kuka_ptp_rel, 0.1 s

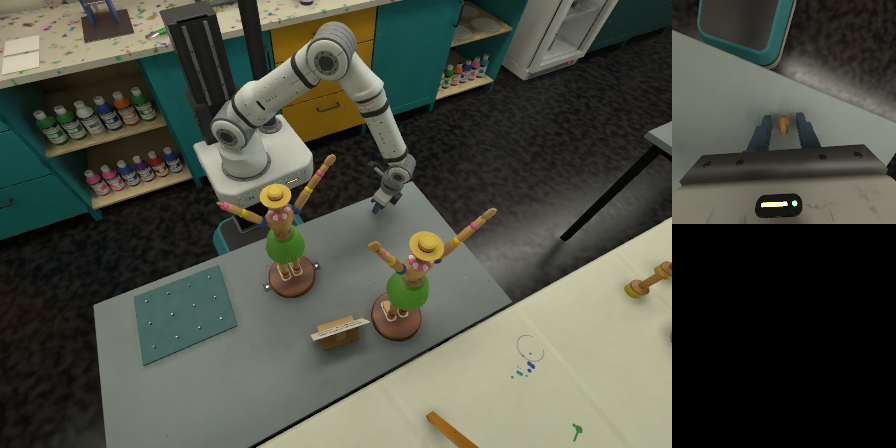R joints -44 43 109 7 40 16, 381 336 735, -20 -8 -98, -38 93 0, 35. Torso joints 425. Base. Camera 924 -171 1662, -49 30 -82, 51 86 1

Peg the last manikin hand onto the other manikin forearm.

PTP_REL {A1 0.02, A2 0.09, A3 -0.11, A4 -0.02, A5 0.05, A6 -0.01}
GRIP(0.0)
